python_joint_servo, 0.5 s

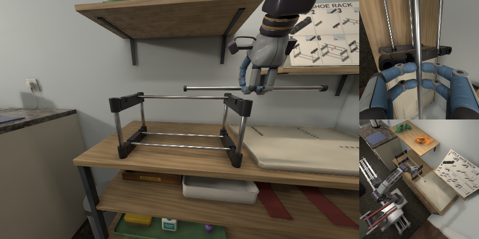R joints -7 -14 95 -5 67 8, 737 34 245, 54 -1 -84, 84 0 54, 6, tips 18 -11 130, 18 11 130, -18 11 130, -18 -11 130. Torso joints 95. Base. Head 7 18. Camera 327 201 271, 94 11 -31, 12 -99 0
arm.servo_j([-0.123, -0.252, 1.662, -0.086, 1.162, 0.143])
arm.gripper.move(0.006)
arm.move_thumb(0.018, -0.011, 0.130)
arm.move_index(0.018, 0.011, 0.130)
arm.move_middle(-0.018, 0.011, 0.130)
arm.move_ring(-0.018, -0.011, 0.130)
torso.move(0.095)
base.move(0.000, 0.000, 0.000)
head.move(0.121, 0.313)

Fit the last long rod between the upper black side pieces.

arm.servo_j([-0.501, -0.137, 1.549, -0.261, 1.262, 0.524])
arm.gripper.move(0.000)
arm.move_thumb(0.018, -0.007, 0.127)
arm.move_index(0.018, 0.002, 0.125)
arm.move_middle(-0.018, 0.002, 0.124)
arm.move_ring(-0.018, -0.002, 0.125)
head.move(0.118, 0.313)
